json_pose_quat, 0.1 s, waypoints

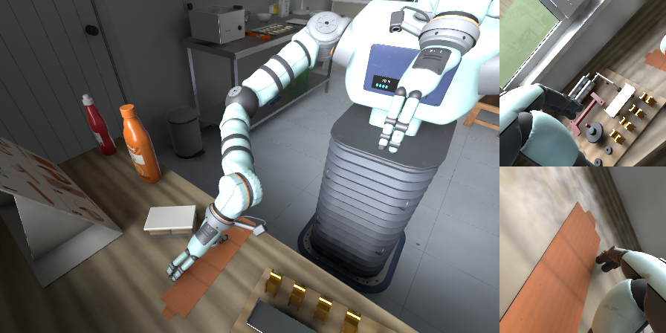R 674 -213 720, -3 -29 -96, 99 -14 1, 81, tips 14 -32 88, 18 110 89, 3 111 91. L 465 54 1050, 0 0 -100, -100 0 0, 81, tips 13 10 103, 18 -89 104, 3 -90 105. Camera 870 89 1258, -61 -48 -63, -61 80 -2
{"right": {"position": [0.674, -0.213, 0.720], "rotation": [0.099, 0.747, 0.648, -0.108], "gripper": 0.081, "thumb": [0.014, -0.032, 0.088], "index": [0.018, 0.110, 0.089], "middle": [0.003, 0.111, 0.091]}, "left": {"position": [0.465, 0.054, 1.050], "rotation": [0.001, 0.707, -0.707, -0.001], "gripper": 0.081, "thumb": [0.013, 0.010, 0.103], "index": [0.018, -0.089, 0.104], "middle": [0.003, -0.090, 0.105]}}

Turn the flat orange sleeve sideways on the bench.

{"right": {"position": [0.660, -0.225, 0.716], "rotation": [0.111, 0.691, 0.707, -0.098], "thumb": [0.013, -0.031, 0.089], "index": [0.019, 0.109, 0.091], "middle": [0.003, 0.110, 0.091]}, "left": {"position": [0.465, 0.053, 1.050], "rotation": [0.000, 0.707, -0.707, -0.001]}}
